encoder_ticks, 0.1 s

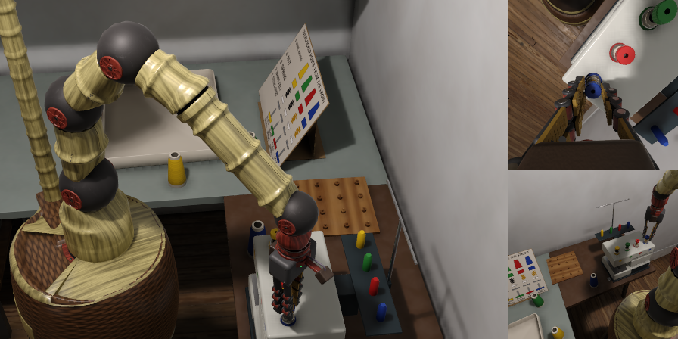R joints 55 2 30 99 0 49 -167, 317 -405 275, 0 1 -100, 93 38 0, 25. Torso joints 253. Base. Camera -168 -1185 1521, 33 65 -69, 89 -46 0
2673,2066,2393,3180,2053,2609,144,25,253,0,0,2048

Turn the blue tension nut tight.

2673,2067,2393,3180,2053,2608,144,21,253,0,0,2048
